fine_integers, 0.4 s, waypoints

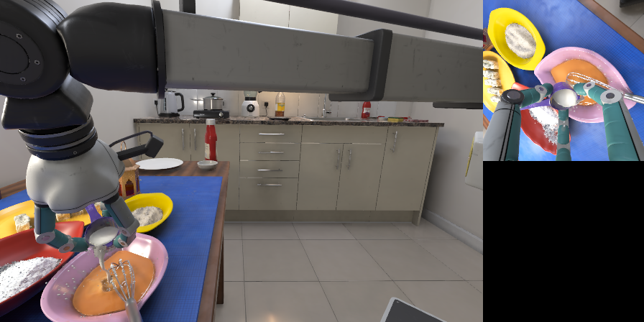R 509 746 98, 33 -24 -91, -74 53 -41, 38, tips 0 -27 146, 23 13 147, -24 14 147. Camera 158 836 278, 67 -71 -23, -72 -69 2
50927,74648,9781,-13208,25772,-5573,3833,0,-2725,14633,2338,1338,14658,-2362,1369,14661

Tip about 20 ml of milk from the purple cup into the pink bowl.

50720,74793,11880,-12623,24642,-7597,2354,0,-2345,14501,1898,1090,14506,-2019,1086,14543
